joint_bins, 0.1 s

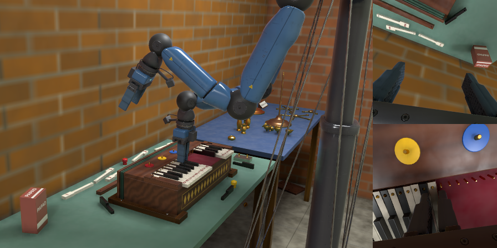R joints -39 14 76 -2 -89 -127, 430 60 133, 3 -1 -100, -25 -97 0, 15. L joints 0 15 114 0 -101 0, 584 217 368, 47 0 -88, 0 100 0, 94. Torso joints 832. Base. Camera 91 1489 677, 22 -94 -27, -97 -24 4

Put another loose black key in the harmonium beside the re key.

128 128 133 128 123 128 70 128 128 128 128 128 128 255 128 128 128 128
